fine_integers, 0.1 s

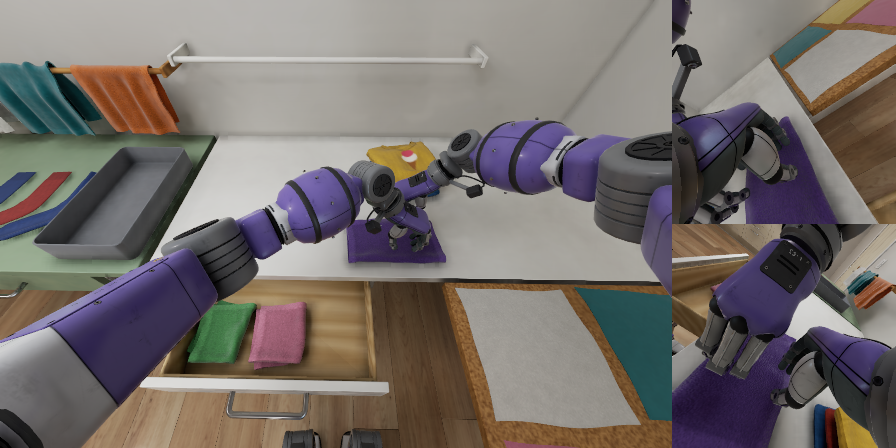R 561 -177 855, 0 0 -100, 1 100 0, 32, tips 15 23 124, 21 70 126, 4 70 125, -12 71 121. L 470 -170 855, 0 0 -100, 0 100 0, 33, tips 15 -23 125, 21 -71 125, 4 -71 125, -13 -71 121. Base. Head 0 52. Camera 141 -2 1356, 62 0 -78, 0 -100 0
56072,-17661,85466,-158,-31405,-67,3202,1518,2328,12432,2099,7011,12559,433,7048,12528,-1231,7070,12124,46959,-16962,85463,-11,-31411,13,3257,1517,-2304,12458,2136,-7050,12517,403,-7070,12546,-1274,-7053,12143,0,0,0,-3,9020

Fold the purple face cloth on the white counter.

56078,-17542,85376,-156,-31404,-41,3289,1514,2226,12430,2094,7062,12541,431,7069,12488,-1230,7173,12123,46964,-16846,85373,-10,-31410,38,3332,1515,-2209,12458,2137,-7147,12518,413,-7082,12506,-1276,-7161,12146,-2,67,1,1,9035
